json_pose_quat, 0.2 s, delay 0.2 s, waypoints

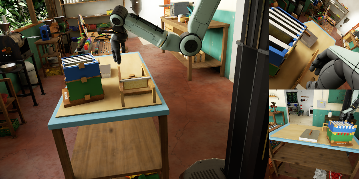R 550 -214 1085, -1 2 -100, 5 -100 -2, 28, tips 19 32 149, 31 79 150, 8 80 149, -13 49 79. Base. Camera 593 923 1403, -9 -91 -40, -99 14 -8
{"arm": {"position": [0.550, -0.214, 1.085], "rotation": [0.011, -1.000, -0.024, 0.004], "gripper": 0.028, "thumb": [0.019, 0.032, 0.149], "index": [0.031, 0.079, 0.150], "middle": [0.008, 0.080, 0.149], "ring": [-0.013, 0.049, 0.079]}, "base": [0.000, 0.000, 0.000]}

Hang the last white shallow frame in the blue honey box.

{"arm": {"position": [0.485, -0.207, 1.019], "rotation": [0.002, -1.000, 0.010, 0.001], "gripper": 0.030, "thumb": [0.019, 0.031, 0.148]}}
